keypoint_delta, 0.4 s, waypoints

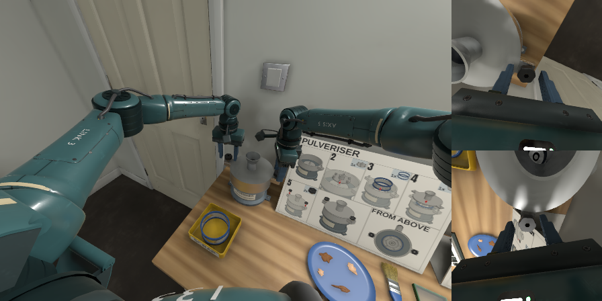R 187 402 406, -1 100 0, 13 0 99, 48. L 10 406 503, 0 100 0, -95 0 30, 48. Base. Camera 563, 0 60 80, 100 0 0

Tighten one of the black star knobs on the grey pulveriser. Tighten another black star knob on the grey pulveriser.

R501501500554500519443498483 L501499500507501442491501558 B499500500
